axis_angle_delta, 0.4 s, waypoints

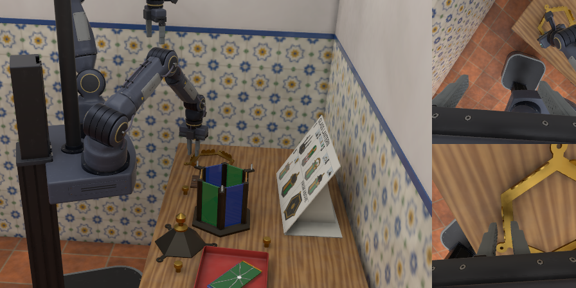R 456 165 31, 0 0 -100, 81 -59 0, 20. L 342 350 471, 0 0 -100, 22 -98 0, 110. Camera -126 -1804 1040, 30 86 -43, 95 -31 4

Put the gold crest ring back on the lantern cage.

right position: 0.0 0.0 -1.4; rotation: 0.47 -0.51 -0.73 0.4; gripper: 0.0
left position: 0.0 0.0 0.0
